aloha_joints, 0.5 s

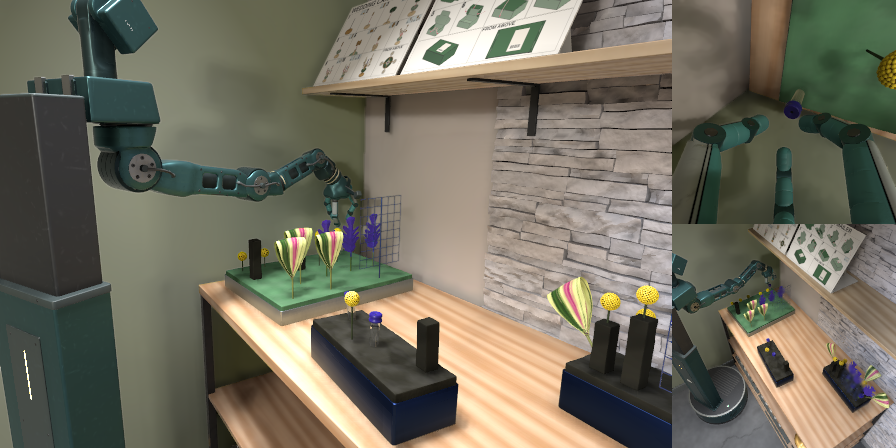R joints 10 73 37 -17 -60 -137, 790 -128 176, 32 9 -94, -69 70 -16, 39, tips 0 -28 153, 24 14 152, -24 14 152. Torso joints 624. Base. Camera -569 -897 489, 85 49 -21, 50 -87 1
[0.168, 1.267, 0.638, -0.305, -1.047, -2.394, 0.27, 0.000, -0.028, 0.153, 0.024, 0.014, 0.152, -0.024, 0.014, 0.152, 0.624, 0.000, 0.000, 0.000]

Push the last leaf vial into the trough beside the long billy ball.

[0.168, 1.248, 0.633, -0.311, -1.021, -2.383, 0.27, 0.000, -0.028, 0.152, 0.024, 0.014, 0.152, -0.025, 0.014, 0.153, 0.624, 0.000, 0.000, 0.000]
